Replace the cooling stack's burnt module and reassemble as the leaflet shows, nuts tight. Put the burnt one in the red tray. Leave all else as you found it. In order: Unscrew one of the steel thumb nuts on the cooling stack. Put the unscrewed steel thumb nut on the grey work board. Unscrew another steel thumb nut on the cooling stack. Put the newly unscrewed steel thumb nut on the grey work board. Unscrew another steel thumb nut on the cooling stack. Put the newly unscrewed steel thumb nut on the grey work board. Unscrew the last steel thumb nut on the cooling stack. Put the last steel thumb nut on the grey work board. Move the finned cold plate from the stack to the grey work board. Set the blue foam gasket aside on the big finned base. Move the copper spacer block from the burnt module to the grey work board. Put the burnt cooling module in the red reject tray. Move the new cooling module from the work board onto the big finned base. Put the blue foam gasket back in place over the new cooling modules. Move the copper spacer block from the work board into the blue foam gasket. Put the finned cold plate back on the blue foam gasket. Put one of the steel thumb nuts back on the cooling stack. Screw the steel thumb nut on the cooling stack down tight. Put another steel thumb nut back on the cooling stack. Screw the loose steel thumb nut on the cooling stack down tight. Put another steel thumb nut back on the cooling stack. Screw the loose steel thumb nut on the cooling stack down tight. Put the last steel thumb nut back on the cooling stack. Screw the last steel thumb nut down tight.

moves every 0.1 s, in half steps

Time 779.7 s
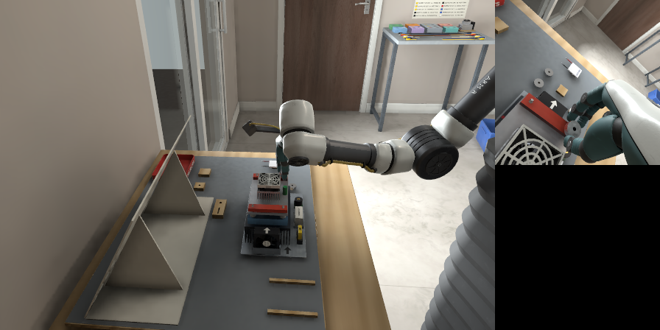C531 R523629451501600500501500600017t515530625i524562626m506562625r490541566l478539560e600601423

R502498500498470500500t501510497i499494498m500498499r500500498l501501498
R502498498498432500500t502516495i498492497m500496498r500500497
R504496499500404502500m500495498l501501497
R504496499500394502500t501515496i499493498m500494498r500500497
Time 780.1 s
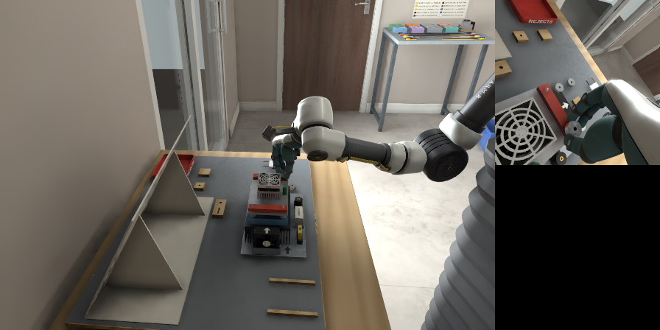C531 R523629450500600500452500587015t516532624i524561626m506562625r490541564l479540557e609606428

R502496502500394502500r500500497l500500498
R502496500500396500500i499492498l500500498
R502496500500394500500t499515495r500500497l500500498
R500496500498394500500
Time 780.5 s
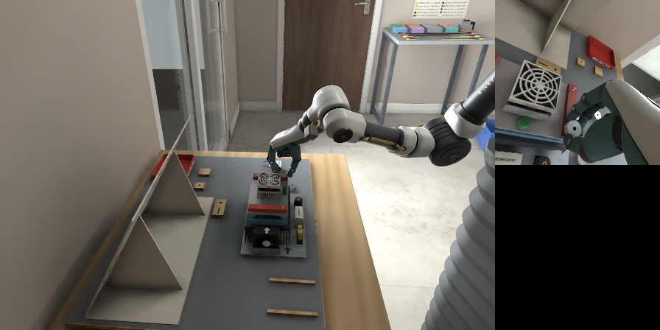C531 R523629451501600501405501530014t516532624i524561626m506561625r490540560l479540555e621607446

R500496500498394500500i498492497r500501497l500501498
R500496500498394500500
R500496498498396500500
R500496498498400500500r500501498l500501498
